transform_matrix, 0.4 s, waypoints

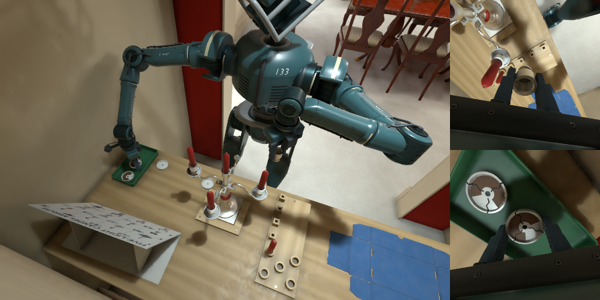R 378 -492 31, 1 -2 -100, -54 -84 1, 55. L 322 134 362, 0 0 -100, -76 65 0, 30. Base. Camera 840 176 961, -59 -26 -77, -41 91 1
right matrix: 0.840 -0.542 0.013 0.378 -0.542 -0.840 -0.020 -0.492 0.022 0.010 -1.000 0.031; gripper: 0.055
left matrix: -0.655 -0.756 0.003 0.322 -0.756 0.655 0.003 0.134 -0.004 0.000 -1.000 0.362; gripper: 0.030
base: 0.000 0.000 0.000

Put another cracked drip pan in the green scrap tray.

right matrix: 0.841 -0.542 0.015 0.379 -0.541 -0.841 -0.021 -0.492 0.024 0.009 -1.000 0.015; gripper: 0.049
left gripper: 0.021
